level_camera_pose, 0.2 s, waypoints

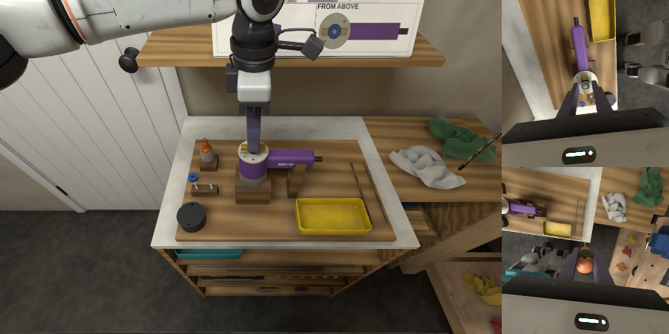R 374 172 257, 0 100 0, 100 0 0, 33. L 5 344 343, 0 100 0, 0 0 -100, 33. Base. Head 0 52. Camera 562, 0 79 62, 100 0 0
R593543314500600500600500500033 L501586336500600500500500400033 B500500500 E500500

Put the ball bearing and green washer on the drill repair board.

R593543314500600500600500500000 L501587336500600500499500400015 E500499
